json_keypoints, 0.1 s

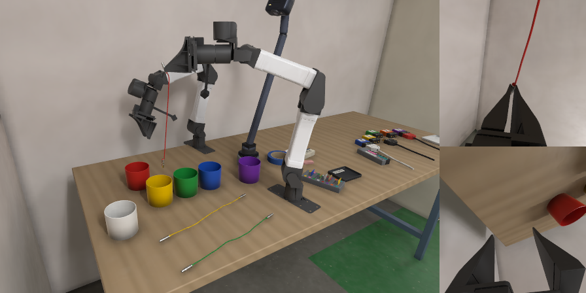R 339 -303 123, 47 8 -88, 19 96 19, 75. L 393 12 452, 84 -55 -2, 54 84 -6, 8. Camera 843 819 583, -59 -71 -39, -78 63 2
{"right": {"points": [282.1, -312.8, 228.4, 329.5, -348.6, 113.8, 347.9, -257.2, 132.3]}, "left": {"points": [292.4, 77.7, 454.3, 400.5, 23.9, 451.1, 385.5, 0.7, 452.7]}}

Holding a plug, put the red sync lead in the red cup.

{"right": {"points": [282.1, -312.7, 228.4, 329.5, -348.4, 113.8, 347.9, -257.1, 132.3]}, "left": {"points": [317.8, 39.0, 449.5, 420.2, -24.5, 450.1, 408.3, -40.5, 451.3]}}
